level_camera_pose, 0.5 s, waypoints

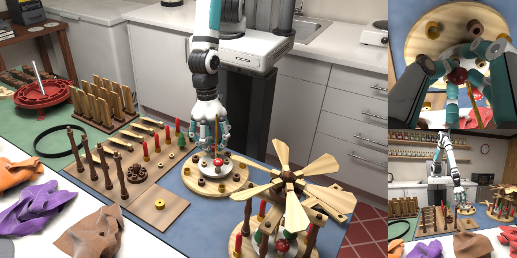R 43 587 761, 9 97 -23, 21 -24 -95, 28, tips 0 -9 146, 31 -10 146, 17 23 146, -17 23 146, -25 -8 147. Base. Camera 1509, -1 57 82, 100 2 0
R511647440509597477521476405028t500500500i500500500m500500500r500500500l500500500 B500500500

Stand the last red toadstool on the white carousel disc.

R511647440509597477521476405048t500488499m506509499r494509499
